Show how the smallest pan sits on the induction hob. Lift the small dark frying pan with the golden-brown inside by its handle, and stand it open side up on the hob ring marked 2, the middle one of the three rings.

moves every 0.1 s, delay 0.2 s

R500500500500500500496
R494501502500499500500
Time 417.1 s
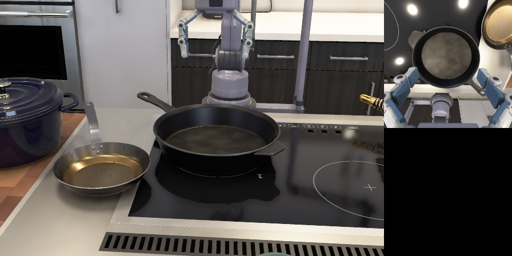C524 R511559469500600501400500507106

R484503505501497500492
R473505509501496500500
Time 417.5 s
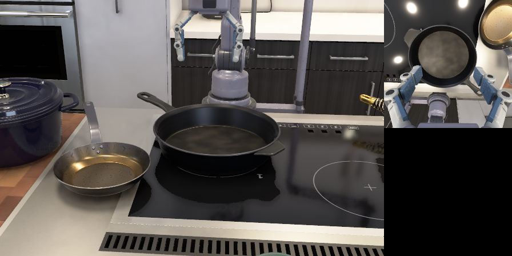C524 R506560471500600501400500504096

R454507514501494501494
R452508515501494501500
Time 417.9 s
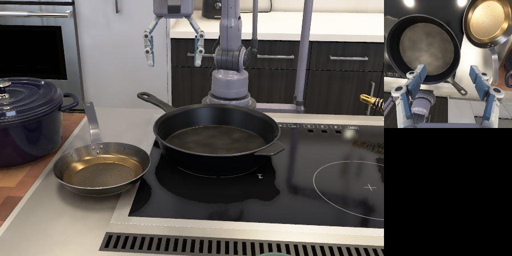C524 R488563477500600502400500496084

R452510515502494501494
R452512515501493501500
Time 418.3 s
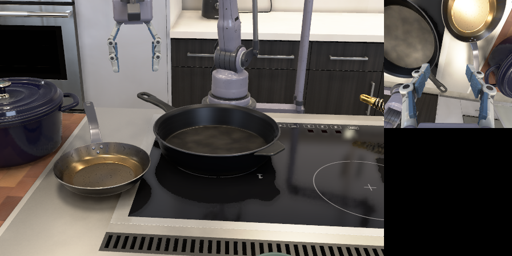C524 R467567484499600504401500486071

R457521513502494501500
R463524512501494501500
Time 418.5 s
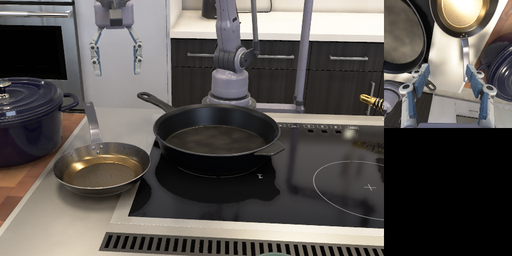C524 R459570486499600505402500482071

R471527509501494500497
R481525506501495500500
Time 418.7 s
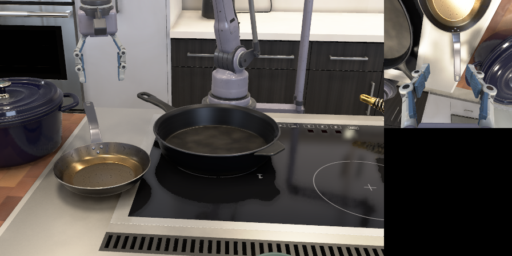C524 R447576490498600506403500476071

R490520503501496501500
R497513501501497501500
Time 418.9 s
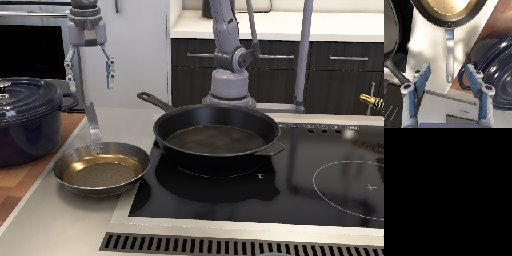C524 R443580491499600506404500473068

hold
hold
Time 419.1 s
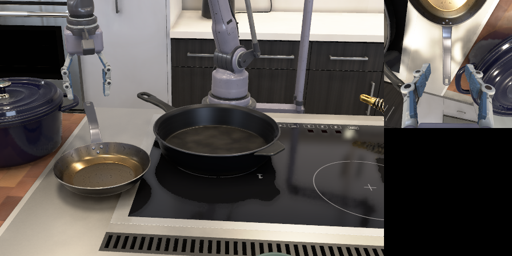C524 R440585492498600507405500470068

hold
hold
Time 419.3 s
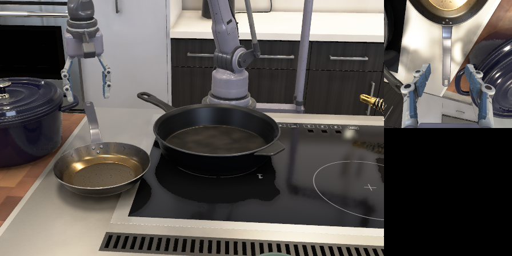C524 R440586492498600508405500469068

R502511498500500500480
R503522496500500500468
R503530496
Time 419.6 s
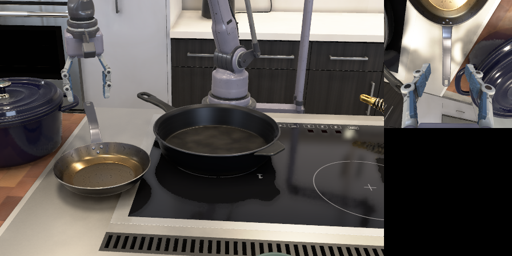C524 R440586492498600508405500469068

R502533498500501500500
R501530499
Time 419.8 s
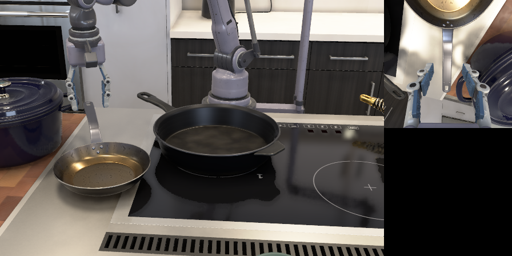C524 R441592491497600508405500469046

R500522500
R500514500
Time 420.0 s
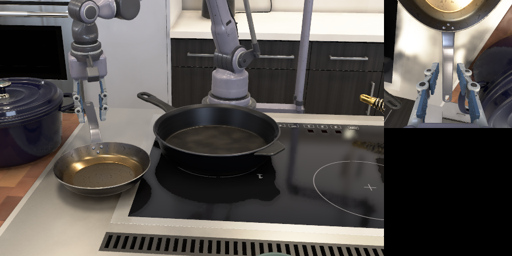C524 R442600491497600508405500470036

R499508500
hold
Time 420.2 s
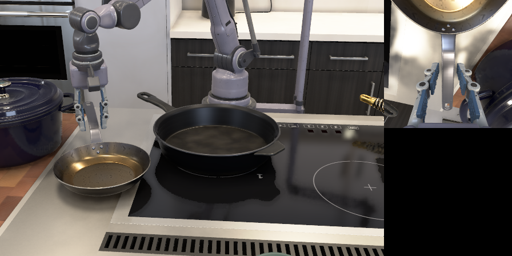C524 R442604491497600508405500470036

hold
R500500500500500500479
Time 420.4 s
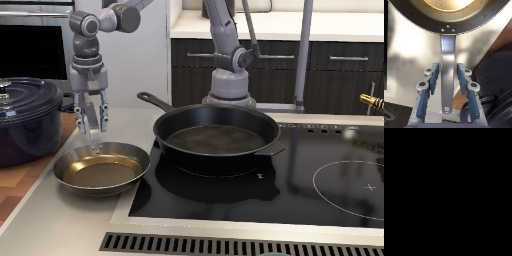C524 R441605491498600508405500470036

hold
hold
hold
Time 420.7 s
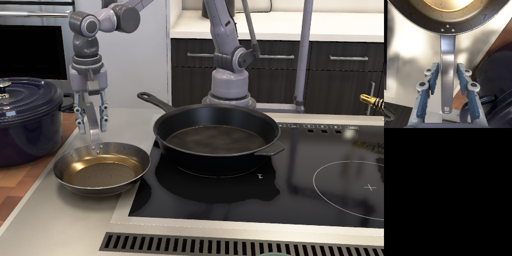C524 R441605491498600508405500470036

R500499500499500500500
R501497499493500498500
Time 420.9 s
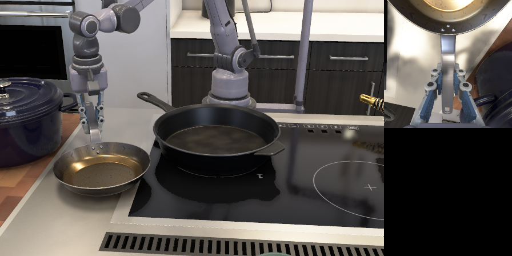C524 R441605491498600508405500470015

R501494499488500496500
R500488500489500496500
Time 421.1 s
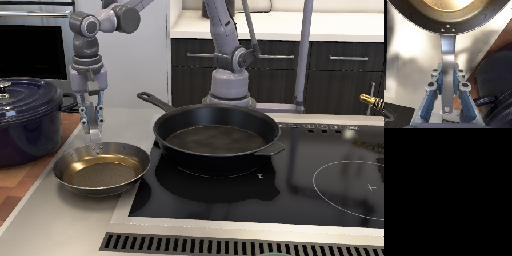C524 R441605491498600507405500470015

R501480500493500498495
R503470499495500499500
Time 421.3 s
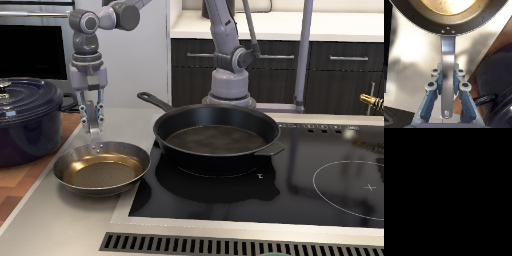C524 R442605491500600499405500470015

R504461500497500499495
R505460501498500499504
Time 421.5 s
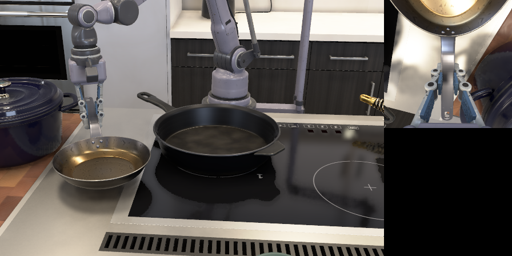C524 R442601491502600495405500470015

R505466501
R503479501
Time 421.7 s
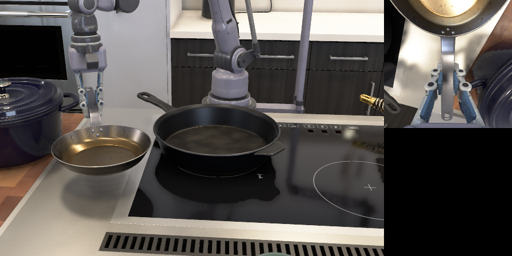C524 R442593491502600494405500470015

hold
hold
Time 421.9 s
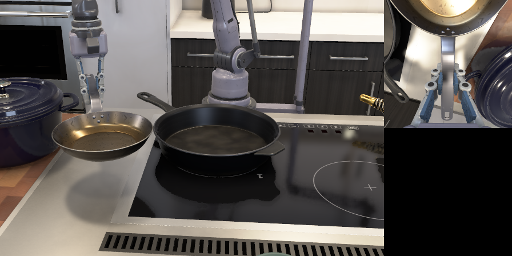C524 R443586491502600495405500470015

hold
hold
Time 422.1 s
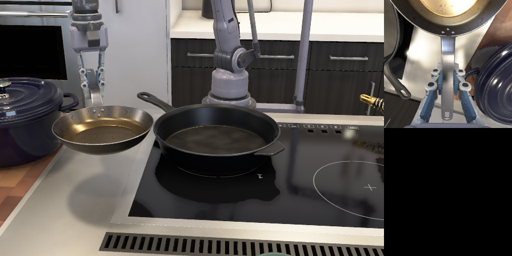C524 R444584491502600495405500470015

hold
R508491499
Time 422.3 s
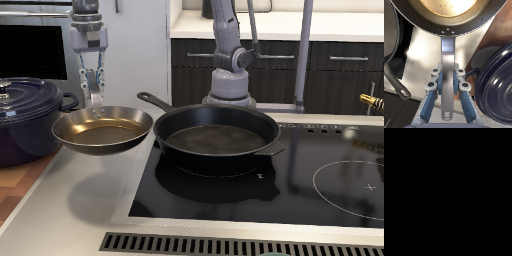C524 R444584491502600495405500470015

R517484499
R531484498
R541490497
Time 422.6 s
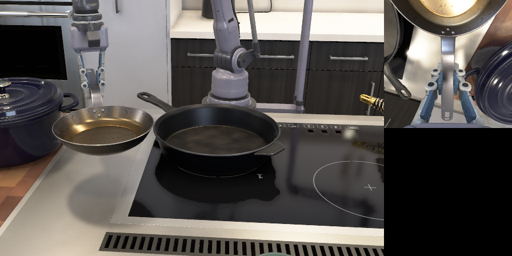C524 R445583491502600495405500470015

R550495496
R554497497
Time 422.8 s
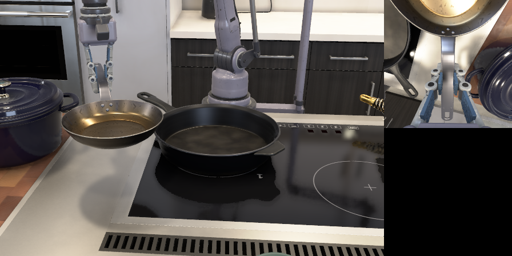C524 R451580491501600495405500470015

R556498497
R556498497
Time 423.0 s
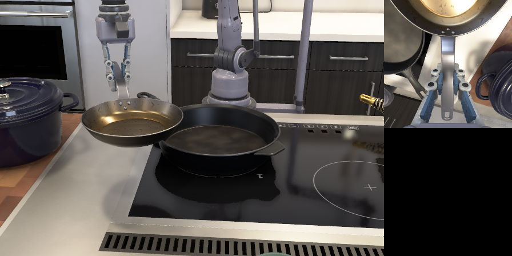C524 R461579490501600495405499470015

R555498496
R555498496
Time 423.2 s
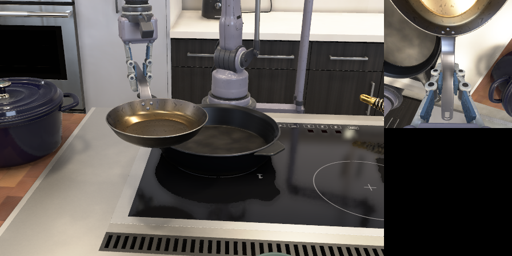C524 R473579489501600495405499470015

R556498496
R556498496
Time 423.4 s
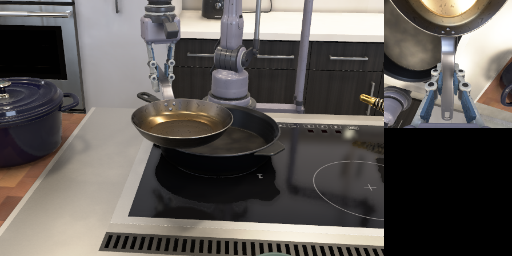C524 R486579489501600495405499470015

R555498496
R555498496
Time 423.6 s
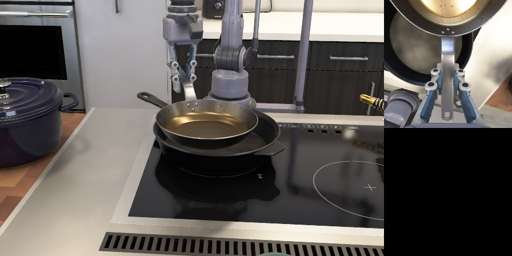C524 R498579488500600495405499470015

R555498496
R556498496496499497500
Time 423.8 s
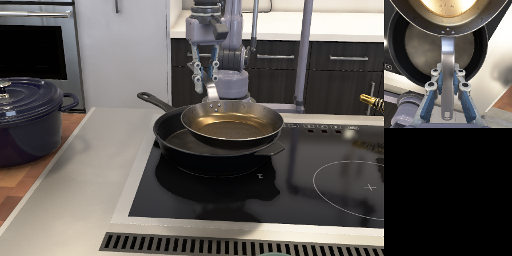C524 R510579487500600495405499470015

R556498495
R555498495
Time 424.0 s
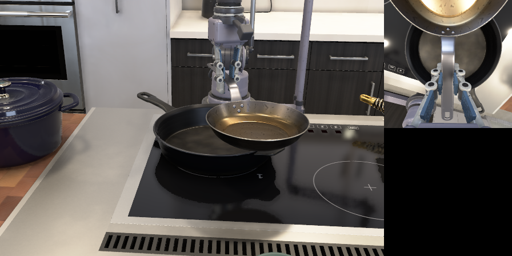C524 R522579487500600495405499470015

R555498495
R555500495
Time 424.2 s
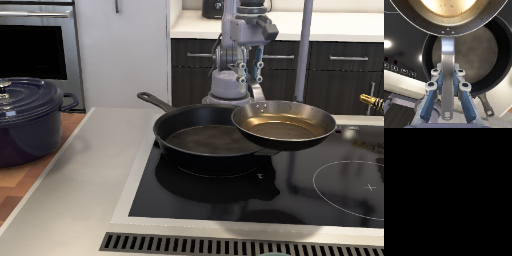C524 R534579486501600495405499470015

R555504495
R554510495
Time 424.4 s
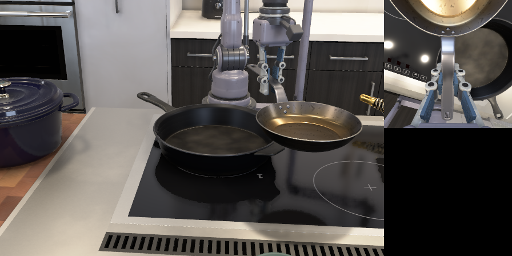C524 R546579485501600495405499470015

R549519496
R542528496
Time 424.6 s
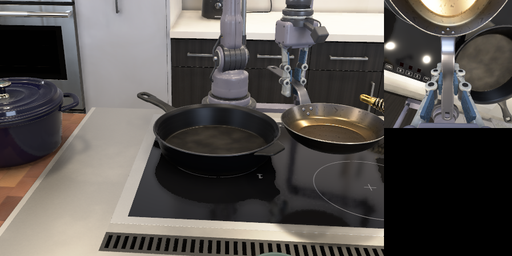C524 R555580485501600495405499470015

R529533496
R516534497
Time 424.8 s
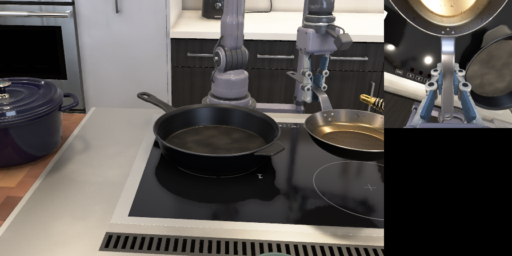C524 R569585484501600495405499469015

R505530498
R501523499
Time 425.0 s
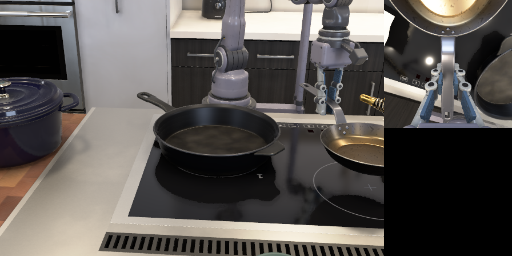C524 R576592484501600495405500469015

R499514499
R500510499497500499510
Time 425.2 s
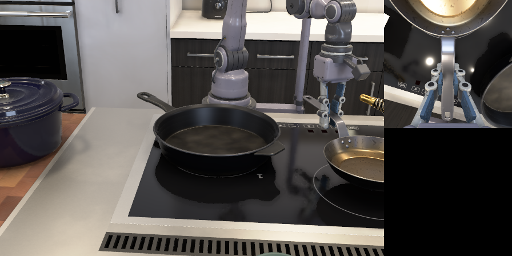C524 R577600484501600495405500469015

R500505499500500500500
R500501500504500501503
